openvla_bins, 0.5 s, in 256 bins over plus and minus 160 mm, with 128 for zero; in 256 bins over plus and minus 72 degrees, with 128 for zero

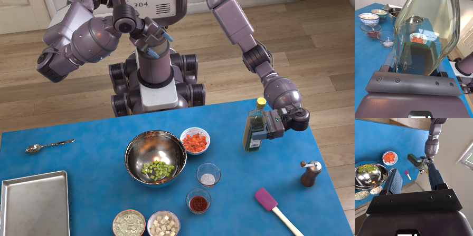R -55 -244 1424, 62 36 70, 65 -73 -21, 62. L 277 37 1553, -98 19 0, -16 -81 57, 61. Camera 1431, -2 -57 -82

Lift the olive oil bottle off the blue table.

128 128 128 128 128 128 168 127 111 103 128 128 128 139
